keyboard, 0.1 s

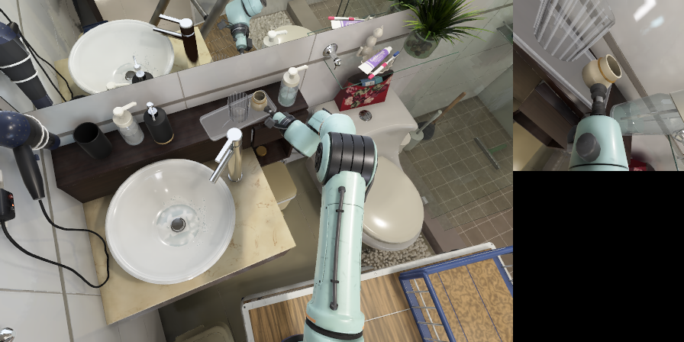R 82 873 611, -60 25 76, 23 -85 46, 40. Camera 1070, 5 92 40, 100 -5 0

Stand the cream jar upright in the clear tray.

> d9 r9 s10
